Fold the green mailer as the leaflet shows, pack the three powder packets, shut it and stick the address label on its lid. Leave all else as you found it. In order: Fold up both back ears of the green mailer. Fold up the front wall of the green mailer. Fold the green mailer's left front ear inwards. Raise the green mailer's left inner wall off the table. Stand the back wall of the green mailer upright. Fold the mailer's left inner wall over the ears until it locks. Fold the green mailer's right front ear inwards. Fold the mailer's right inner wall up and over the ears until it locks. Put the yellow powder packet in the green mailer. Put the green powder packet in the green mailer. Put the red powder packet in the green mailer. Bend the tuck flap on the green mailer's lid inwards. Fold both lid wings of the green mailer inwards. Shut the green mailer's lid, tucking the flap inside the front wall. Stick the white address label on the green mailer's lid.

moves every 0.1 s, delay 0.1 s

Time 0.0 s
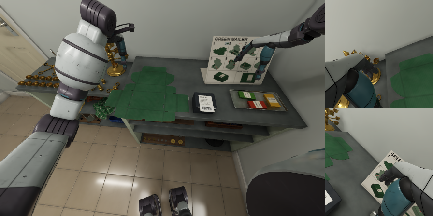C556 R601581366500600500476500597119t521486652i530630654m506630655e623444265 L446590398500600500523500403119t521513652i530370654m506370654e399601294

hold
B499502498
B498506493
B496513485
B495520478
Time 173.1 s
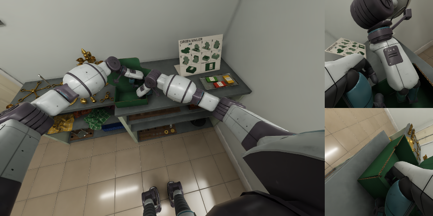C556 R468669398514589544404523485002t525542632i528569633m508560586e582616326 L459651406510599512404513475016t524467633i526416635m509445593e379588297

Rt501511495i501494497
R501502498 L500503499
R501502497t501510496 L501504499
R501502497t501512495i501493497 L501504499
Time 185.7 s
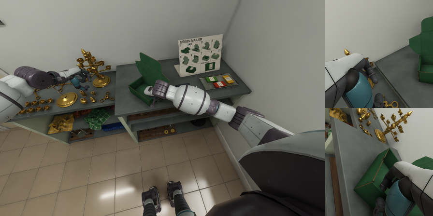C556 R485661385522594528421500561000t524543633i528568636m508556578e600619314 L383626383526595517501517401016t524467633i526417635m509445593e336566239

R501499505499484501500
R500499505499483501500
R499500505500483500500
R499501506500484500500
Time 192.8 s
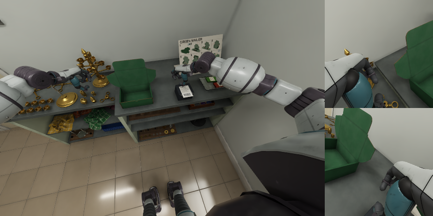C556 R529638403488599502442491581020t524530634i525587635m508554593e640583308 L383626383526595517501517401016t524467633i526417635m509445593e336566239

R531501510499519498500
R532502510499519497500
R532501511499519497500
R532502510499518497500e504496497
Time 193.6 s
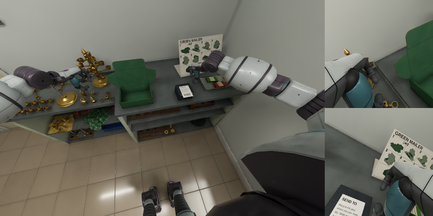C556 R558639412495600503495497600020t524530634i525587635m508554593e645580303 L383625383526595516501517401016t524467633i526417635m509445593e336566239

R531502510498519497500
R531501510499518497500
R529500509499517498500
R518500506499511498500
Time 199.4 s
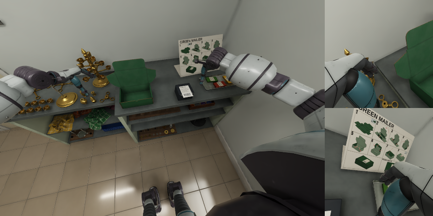C556 R576639418500600500532500595119t522486652i530630653m506630655e644582305 L383625383526595517501517401119t521514652i530370653m505370654e336566239

R529507511500511500500t500508502i500490501m500492500e501498500 Lt500488501i500510501m500508500
R534508513500513500500t499510501i500490500m500490500e500498501 Lt500489500i500510500m500510500
R538508515500514500500t499511501i500490500m500489501e499500501 Lt500490500i500510500m500511500
R538508515500514500500t500511500i500490500m500489500e497502502 Lt500489500i500510500m500511500
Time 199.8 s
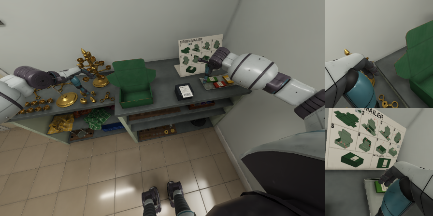C556 R588642422500600500546500589106t522494654i530618655m506622654e644581304 L383625383526595517501517401101t522501653i530382655m506378654e336566239

R537509514500514499500t500510500i500490500m500489500e496503503 Lt500489500i500511500m500511500
R536508514501514499500t500509500i500490500m500489500e495503504 Lt500489500i500511500m500511500
R537509514501514499500t500509500i500496500m500495500e494504505 Lt500489500i500511500m500511500
R537508514500514499500t500502500i500497500m500495500e493504507 Lt500489500i500511500m500511500
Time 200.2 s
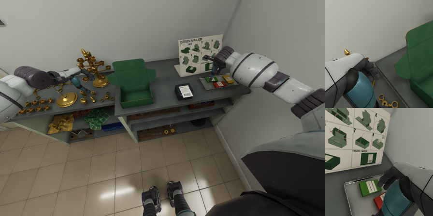C556 R604646429500600500563501577079t521507654i530605655m506608655e642582306 L383626383526595517501517401074t522488653i530395655m506392654e336566239

R537509514500514499500t500502500m500496500 Lt500491500i500511500m500511500
R537508515501514499500t500502500 Lt500492500i500511500m500511500
R537507515501514499500 Lt500492500i500511500m500511500
R537508514500514499500t500499500 Lt500491500i500506500m500511500
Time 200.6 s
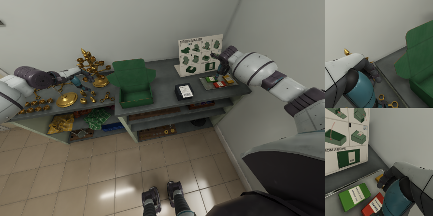C556 R621649435500600500578501562071t521511654i530603655m506603655e639584309 L383625383526595517501517401048t522476653i530409655m506406655e336566239

R536509514500514499500t500502500i500497500m500498500 Lt500492500i500506500m500505500
R537508515501514499500t500500499i500499500m500500499 Lt500498500m500505500
R537508515501514499500e482499518 Lt500497500m500503500
R536507514501514499500t500501500i500501500m500501500 Lt500499500i500502500m500502500
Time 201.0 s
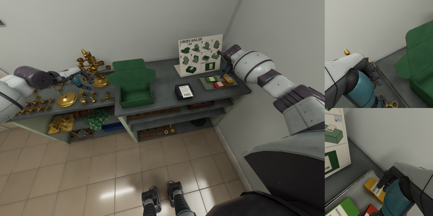C556 R637653441499600499590501544068t522513654i530601655m506601654e632586315 L383625383526595517501517401030t522467653i530418655m506416655e336566239

R531505512501512499500i500501500 Lt500494499i500504499m500502499
R522506509500509499500 Lt500499500i501500500m500501500
R512503506 Li500499500
hold
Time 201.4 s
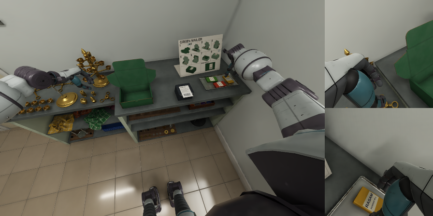C556 R650656446499600499596501527068t522514653i530602655m506602654e623585324 L383626383526595516501517401024t522464653i530421654m506419654e336566239

hold
hold
R500512500500501500500
R499525501
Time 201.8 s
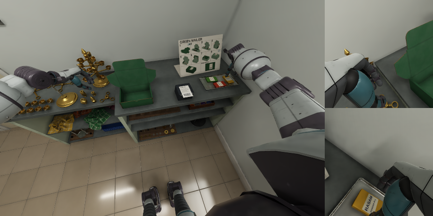C556 R651656447500600500596500527068t522514654i530602655m506602654e623585325 L383626383526595517501517401026t522465653i530419655m506419655e336566239

R498532501
R500528501
R500516500
hold
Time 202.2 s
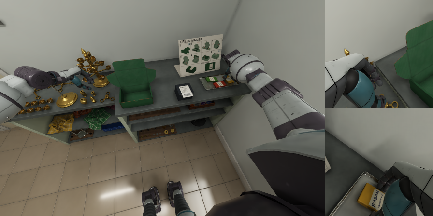C556 R651668447499600499597501526068t522514654i530602655m506602654e617589327 L383626383526595516501517401026t522465653i530419655m506419655e336566239

R500504499500500500500t500503500i500497500m500497500
Rt500506500i500493500m500493500
Rt500510500i500489500m500490500
Rt500502500i500499500m499500500
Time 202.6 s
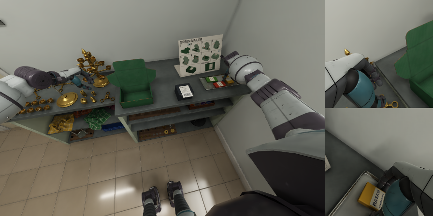C556 R651668448500600500597500526065t522515654i530600655m506599654e617590327 L383626383526595517501517401026t522465653i530419655m506419655e336567240

Rt500506500i500497500m500499500
Rt500509499i500496499m500499499
R500500500i500495499
R500492500t500508499i500494500m500497500
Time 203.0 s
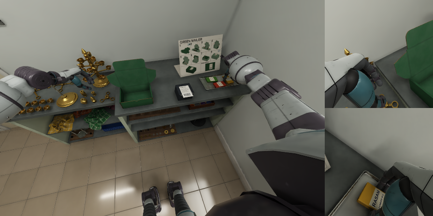C556 R651668448500600500597500526056t522519654i530596655m506596654e617590327 L383626383526595517501517401026t522465653i530419655m506419655e336567240

R500485501t500508499m500496500
R500480501
R500480499i500494499
R500481500e509491498
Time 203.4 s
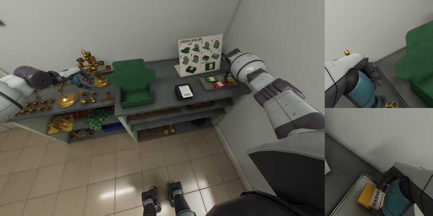C556 R651663447500600500597500526054t521521653i530595655m506595655e619588326 L383625383526595517501517401026t522465653i530419655m506419655e336566239

R500486500
hold
R500499500
hold
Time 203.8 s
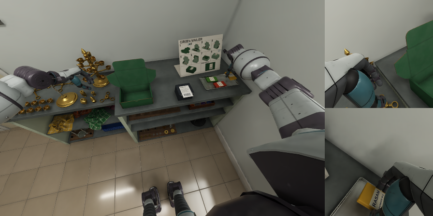C556 R651657447500600500597500526053t521520653i530594655m506595655e622585325 L383625383526595517501517401026t522465653i530419655m506419655e336566239

hold
hold
R497489499
R493477498
R489468497
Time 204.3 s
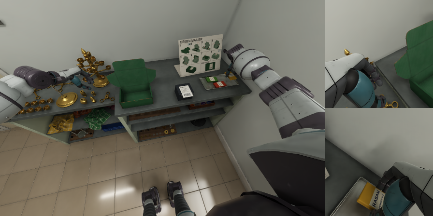C556 R651655447500600500597500526053t521520653i530594655m506595655e623585324 L383625383526595516501517401026t522465653i530419655m506419655e336566239

R485466496500499500500
R480467494500498500500
R475473493499496500500
R470480491499494501500e511494493
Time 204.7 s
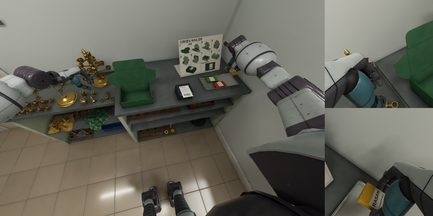C556 R644641445500600501596499527053t521520653i530594655m506595655e628582322 L383625383526595517501517401026t522465653i530419655m506419655e336566239

R466486490499493501500
R463490489500492500500
R459495488499491501500
R456498487499490501500
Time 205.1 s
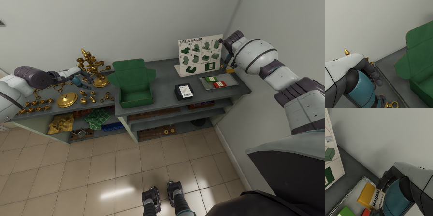C556 R630634441501600501593499537053t521520653i530594655m506595655e632581318 L383626383526595517501517401026t522465653i530419655m506419655e336566239

R453501486499489501500e504503494
R451505485499489500500e503504495
R450506485500488500500e501506496
R448509484500487501500t501509499e499508497
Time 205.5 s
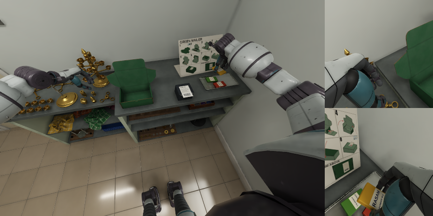C556 R610634435501600500586499551053t521520653i530594655m506595655e634583315 L383626383526595517501517401026t522465653i530419655m506419655e336566239

R448508484499487501500e497507499
R448510484499488501500e494509501
R448509484499488501500e493510501
R449508484500488501500e492509502
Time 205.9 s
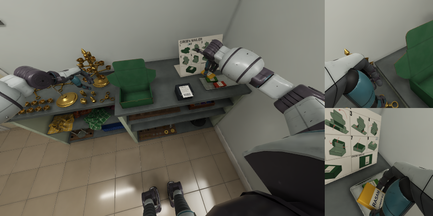C556 R587638428501600500575499566053t522521653i530594655m506595655e633586314 L383625383526595516501517401026t522465653i530419655m506419655e336566239

R450507484500488501500e491509503
R452506485499489501500e490509505
R454503485499489500500e488509506
R455500486500490500500e488508506
